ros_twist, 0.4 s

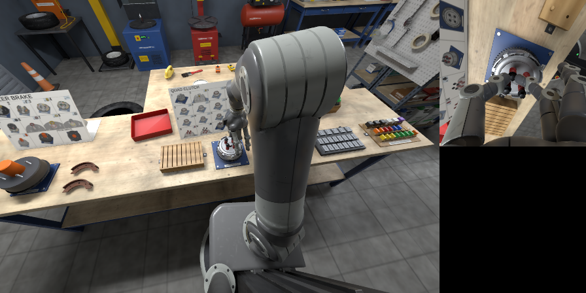R 508 61 130, 0 0 -100, -91 -41 0, 8, tips 0 -17 176, 30 95 176, 0 14 178, -30 95 176. Camera 12 154 746, 58 -2 -82, -4 -100 0

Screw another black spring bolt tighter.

twist: {linear: {x: 0.000, y: 0.002, z: -0.001}, angular: {x: 0.00, y: 0.00, z: -0.66}}
gripper: {position: 0.006}
thumb: {thumb_x: 0.000, thumb_y: -0.022, thumb_z: 0.009}
index: {index_x: 0.000, index_y: 0.000, index_z: 0.000}
middle: {middle_x: 0.000, middle_y: 0.031, middle_z: 0.013}
ring: {ring_x: 0.000, ring_y: 0.000, ring_z: 0.000}
